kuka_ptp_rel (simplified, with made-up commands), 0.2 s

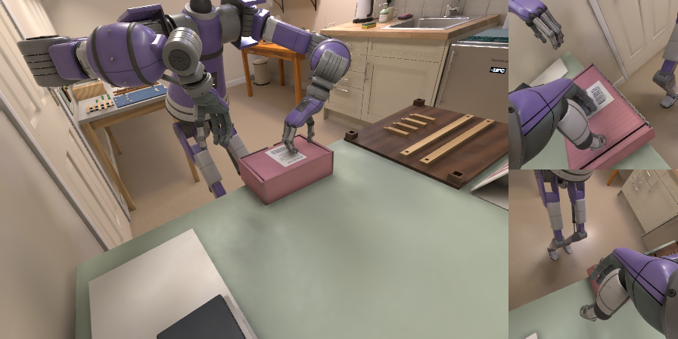R joints 124 64 -99 113 108 -81 -71, 412 -246 972, 16 -30 -94, -44 83 -34, 51, tips 15 13 124, 21 80 125, 4 80 126, -13 80 122. L joints 90 26 -70 85 93 -75 -56, 482 7 876, 2 6 -100, 30 95 6, 47, tips 15 -16 124, 21 -78 125, 4 -78 125, -12 -78 121. Torso joints 426. Base. Camera 949 -505 1261, -68 48 -56, 64 75 -14

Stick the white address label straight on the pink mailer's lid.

R: PTP_REL {A1 0.01, A2 -0.02, A3 0.00, A4 0.05, A5 -0.01, A6 0.01, A7 0.07}
R: GRIP(51.4)
L: PTP_REL {A1 -0.49, A2 2.31, A3 0.33, A4 5.06, A5 -0.34, A6 0.03, A7 2.82}
L: GRIP(47.5)
